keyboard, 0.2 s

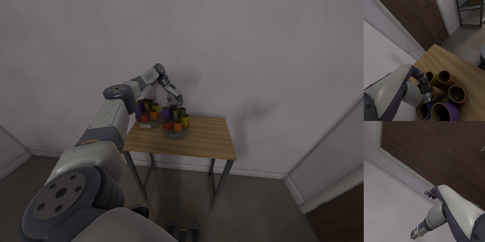R 502 174 123, 22 -10 97, 97 -5 -22, 96, tips 15 -12 123, 21 106 124, 4 106 125, -13 107 122, -28 104 102. L -44 386 674, 0 100 0, -96 0 28, 25, tips 15 -27 124, 24 -67 125, 6 -66 125, -10 -43 56, -22 -42 51. Head 41 37. Camera 586, 0 60 80, 100 0 0

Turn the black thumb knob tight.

L> f1 q6 x13 thumb 0 14 4 index 1 -7 2 middle -1 -7 3
